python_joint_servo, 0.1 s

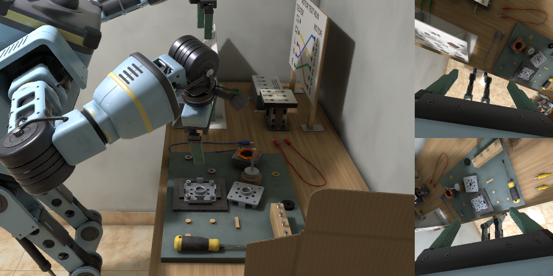R joints 54 88 -6 111 110 -95 50, 397 -435 279, 18 32 -93, -36 -86 -37, 110. L joints 130 13 -71 80 -77 115 -108, 482 46 375, 0 0 -100, 0 -100 0, 110. Torso joints 432. Base. Camera 233 -1248 734, 18 86 -48, 98 -19 3
right.servo_j([0.940, 1.536, -0.103, 1.938, 1.926, -1.664, 0.864])
right.gripper.move(0.110)
left.servo_j([2.270, 0.231, -1.232, 1.398, -1.346, 2.004, -1.877])
left.gripper.move(0.110)
torso.move(0.432)
base.move(0.000, 0.000, 0.000)

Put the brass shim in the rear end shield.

right.servo_j([1.058, 1.415, -0.178, 1.942, 1.883, -1.695, 0.924])
left.servo_j([2.268, 0.231, -1.233, 1.398, -1.348, 2.003, -1.878])
